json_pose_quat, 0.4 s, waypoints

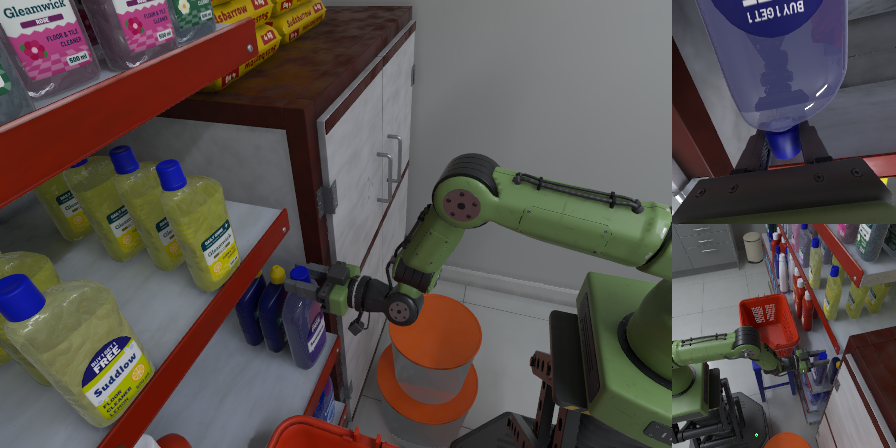R 3 -624 236, -4 -100 -2, 100 -4 0, 40. Camera 502 -309 816, -72 -32 -61, -35 93 -7
{"arm": {"position": [0.003, -0.624, 0.236], "rotation": [0.486, 0.513, 0.495, -0.505], "gripper": 0.040}}

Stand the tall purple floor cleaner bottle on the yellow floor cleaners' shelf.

{"arm": {"position": [0.005, -0.590, 0.386], "rotation": [0.495, 0.502, 0.499, -0.504], "gripper": 0.030}}
